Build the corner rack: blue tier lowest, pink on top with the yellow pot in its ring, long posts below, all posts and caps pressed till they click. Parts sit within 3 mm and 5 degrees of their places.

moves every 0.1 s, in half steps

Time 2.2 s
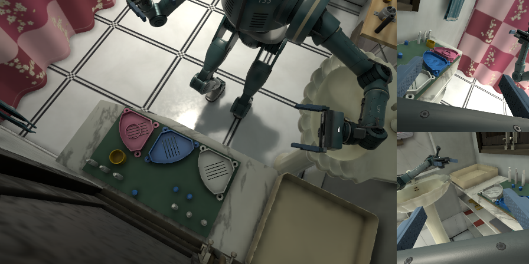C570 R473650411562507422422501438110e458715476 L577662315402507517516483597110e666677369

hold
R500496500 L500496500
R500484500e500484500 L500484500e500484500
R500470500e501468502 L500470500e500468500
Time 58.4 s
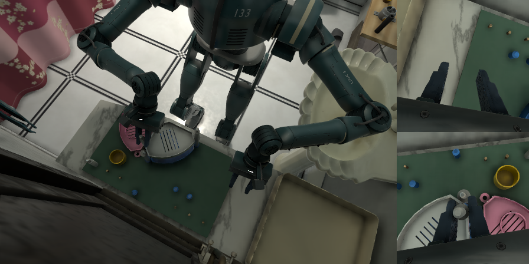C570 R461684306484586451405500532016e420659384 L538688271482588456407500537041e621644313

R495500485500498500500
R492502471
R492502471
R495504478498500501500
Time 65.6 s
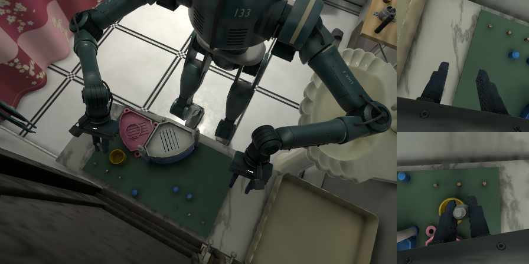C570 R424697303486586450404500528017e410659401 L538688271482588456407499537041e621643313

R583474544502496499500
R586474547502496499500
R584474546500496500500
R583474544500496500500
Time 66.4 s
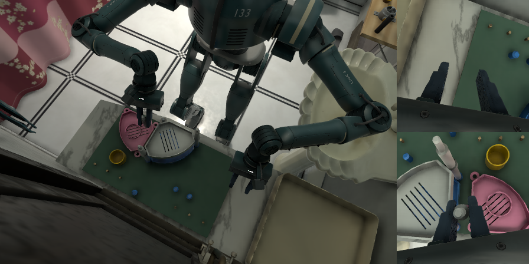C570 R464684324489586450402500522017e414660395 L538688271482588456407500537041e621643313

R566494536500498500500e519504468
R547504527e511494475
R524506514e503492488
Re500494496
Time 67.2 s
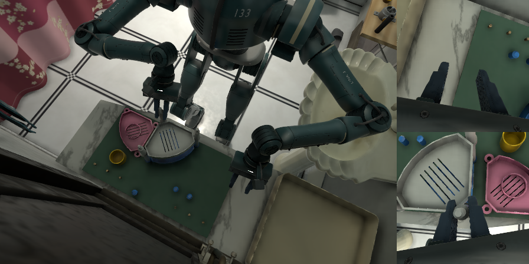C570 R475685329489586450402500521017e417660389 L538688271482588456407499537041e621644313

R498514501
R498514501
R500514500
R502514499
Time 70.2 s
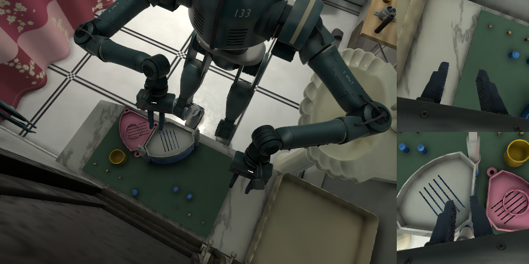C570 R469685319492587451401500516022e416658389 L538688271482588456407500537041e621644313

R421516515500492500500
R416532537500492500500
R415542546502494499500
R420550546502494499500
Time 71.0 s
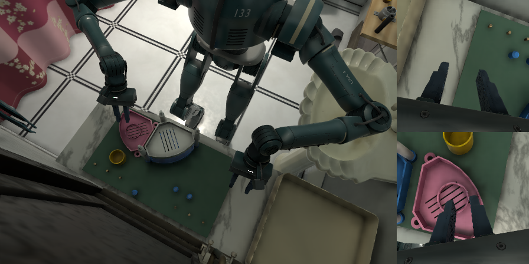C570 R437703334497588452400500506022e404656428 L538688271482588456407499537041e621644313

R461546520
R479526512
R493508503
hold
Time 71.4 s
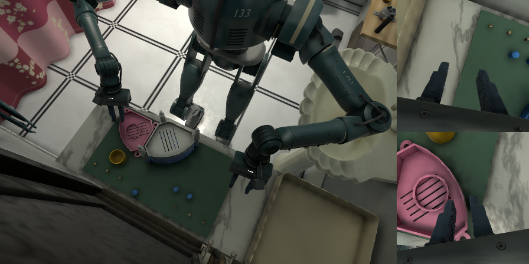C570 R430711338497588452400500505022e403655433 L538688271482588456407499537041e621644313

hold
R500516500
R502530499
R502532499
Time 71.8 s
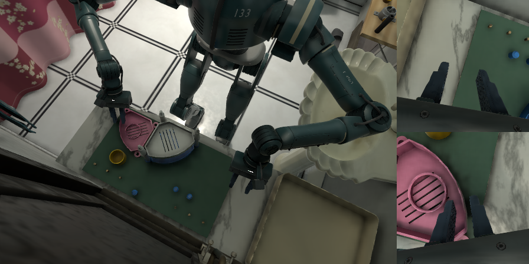C570 R430715337497588453400500505022e404657433 L538688271482588456407500537041e621644313

R500524500
hold
R500504500
hold
R502500499500498500479
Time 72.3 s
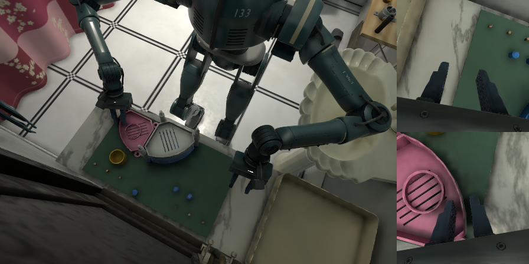C570 R430718338497588453400499505022e404658432 L538688271482588456407499537041e621644313

hold
R500498500500500500500
hold
hold
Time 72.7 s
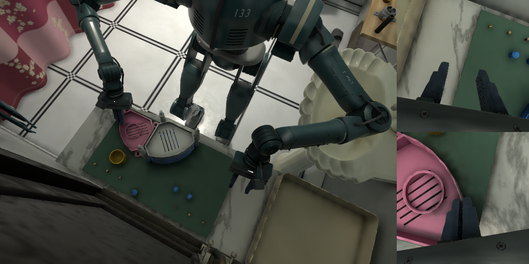C570 R430718338498588453400499504002e404658432 L538688271482588456407500537041e621644313

R500500500
hold
hold
R500476500
R498450501500498500500e492474501
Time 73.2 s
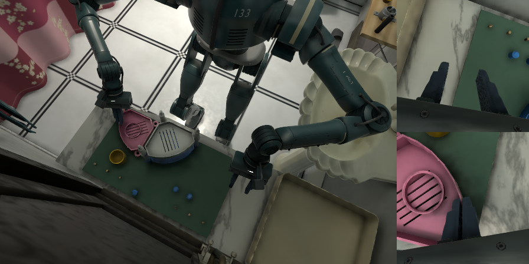C570 R430714337498588453400499504002e404657433 L538688271482588456407500537041e621644313

R485426506500484500500
R474412511500470500500
R475404509499464498500
R486404502500464500500
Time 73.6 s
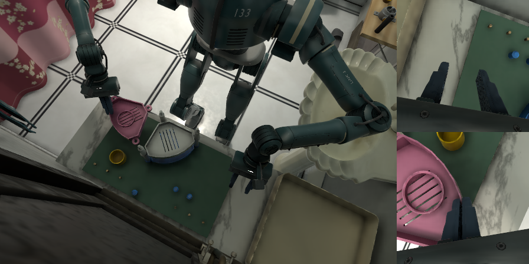C570 R426695339508588453402499482002e402648437 L538688271482588456407500537041e621644313

R498414495500466500500
R506422489500466500500
R514432483500466500500
R521440478500466500500
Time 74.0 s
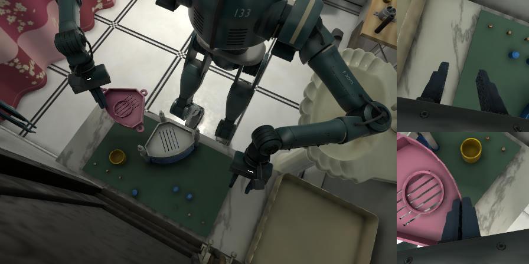C570 R428679336519588457410499457002e401644433 L538688271482588456407500537041e621644313

R531448471500466500500
R540456467500466500500
R548466461500468500500
R555472456499468498500
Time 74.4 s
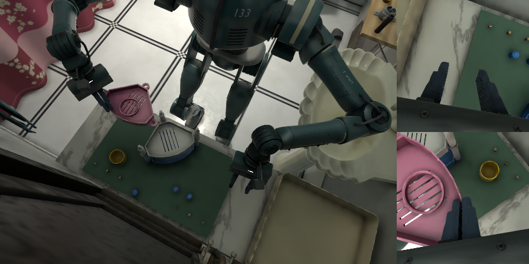C570 R435671330529588463421499438002e401644419 L538688271482588456407500537041e621644313

R562482453499466498500
R569488448500466500500e522496416
R572490444500466500500
R570492445500466500500
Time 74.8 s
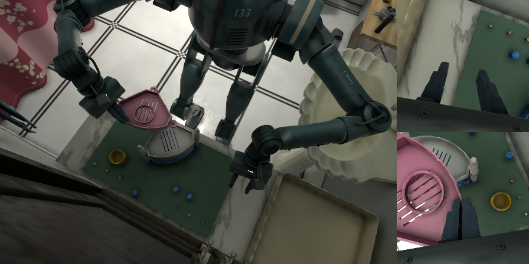C570 R452667317539588473443500418002e406644401 L538688271482588456407500537041e621643313

R569496448499466498500
R566496451499466498500
R560500454500466500500
R555504456498468501500
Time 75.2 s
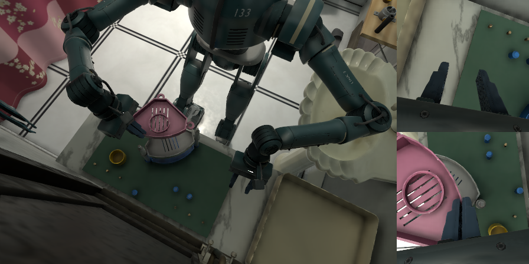C570 R464667307544588483463500407002e416643383 L538688271482588456407500537041e621643313

R548508459497468499500
R540512463500468500500
R532518468500468500500
R521520478500472500500
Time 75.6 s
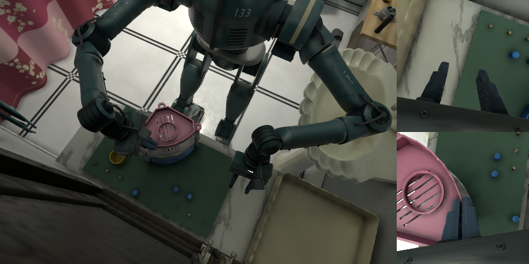C570 R474671298547588495490500401002e426642371 L538688271482588456407500537041e621643313

R510514489500484500500
R503504497500494500500
hold
hold
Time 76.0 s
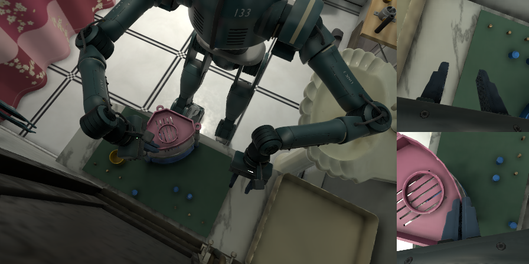C570 R474672298548588497495499400002e429642369 L538688271482588456407500537041e621643313

R497508499
R497516499501502497500
R497520499
R500518500
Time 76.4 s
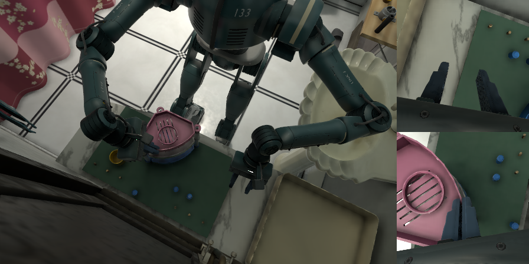C570 R474675297548587497494500400002e429644369 L538688271482588456407500537041e621643313

R500520500
R500520500
R500518500
R500514500
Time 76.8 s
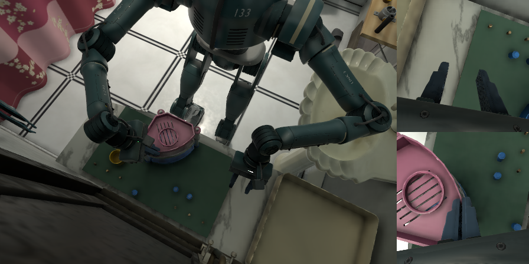C570 R474679297548587497494500400002e429646370 L538688271482588456407500537041e621643313

R500510500
R500506500
hold
hold
R500502500500500500515
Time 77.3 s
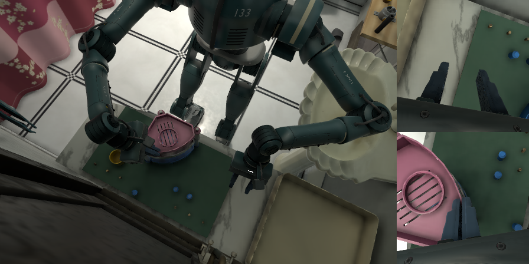C570 R474680297548588497494500400002e429646370 L538688271482588456407499537041e621643313

hold
hold
hold
R498488501500506500500
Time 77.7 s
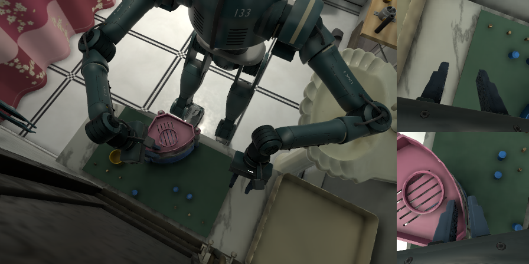C570 R474681297548588497494500400017e429647370 L538688271482588456407500537041e621643313

R494466501499518498500
R474454496498528496521
R446458491500532496500
R426470485500534496500
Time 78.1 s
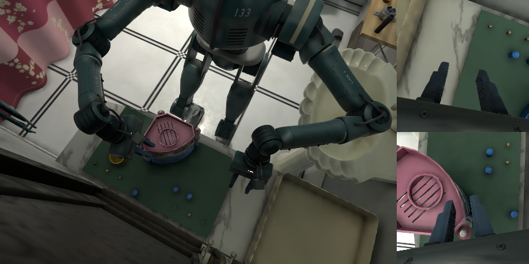C570 R470673297548587489479499402023e424644374 L538688271482588456407499537041e621643313

R420484476500536496500
R429506472498536496500
R448528471498536496500
R468544466498536496500
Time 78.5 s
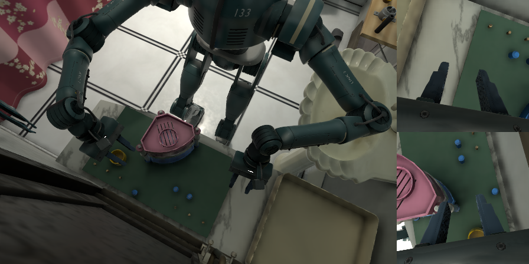C570 R454672292546585476454500411038e420644378 L538688271482588456407499537041e621643313

R482554464497536497500
R491562465497536497500
R497568464497536497500
R502568464497536497500
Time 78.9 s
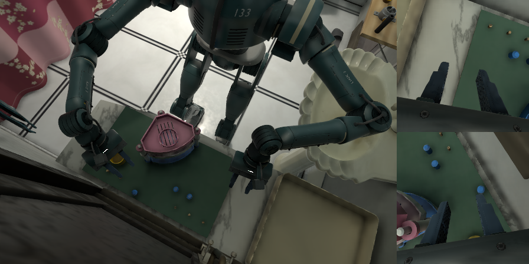C570 R450685284540584462431500427038e421651379 L538688271482588456407500537041e621643313

R504570463497536497500
R504570463497536497500
R502570464495536498500
R501566467495534498500
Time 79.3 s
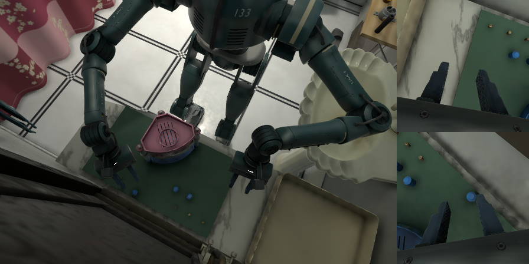C570 R451702275528581449412500452038e425658377 L538688271482588456407500537041e621643313

R500556471495528498500
R500540480497520499500
R500518491
hold
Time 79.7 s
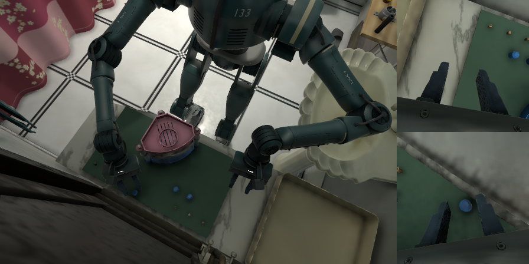C570 R451711271521580444406501465038e429661376 L538688271482588456407500537041e621643313

hold
R500518500500502500500
R499538498
R501540497
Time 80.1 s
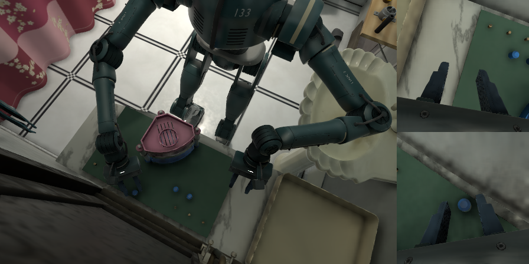C570 R451715271521580444406501466038e430663376 L538688271482588456407500537041e621643313

R500528500
R500514500
hold
hold
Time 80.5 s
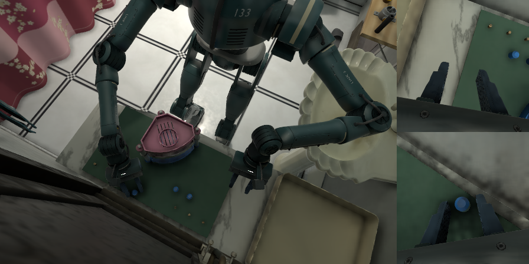C570 R451719271521580444406500466038e432664375 L538688271482588456407500537041e621643313

R500500500501500502462
hold
hold
hold
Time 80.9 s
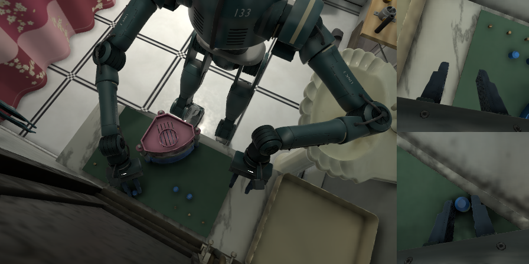C570 R451719271520580444406500466025e432664375 L538688271482588456407499537041e621643313

hold
hold
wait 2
R500478500
R497452503
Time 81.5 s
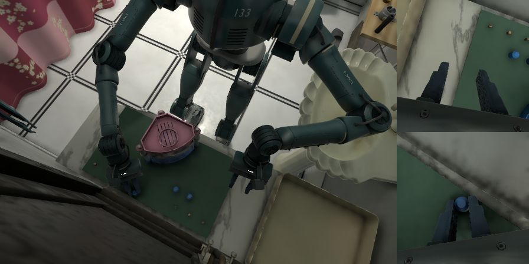C570 R451717271520580444406500466018e431664375 L538688271482588456407500537041e621643313

R479428518
R464416531
R463414540
R474412544
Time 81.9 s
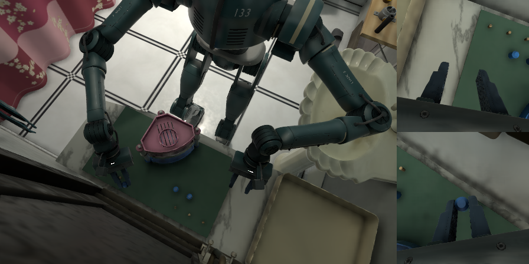C570 R445700276520580444406500466018e421657381 L538688271482588456407499537041e621643313

R487414550
R494418555
R506426563
R521434572
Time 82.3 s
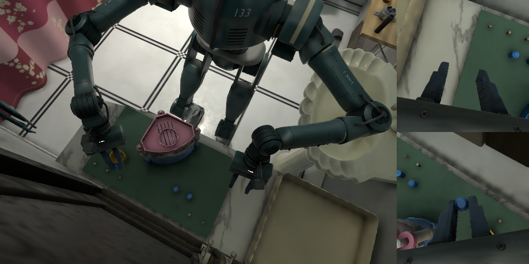C570 R443682288520580444406500466018e413651390 L538688271482588456407499537041e621643313

R536446576
R545460578
R553470580
R557478580
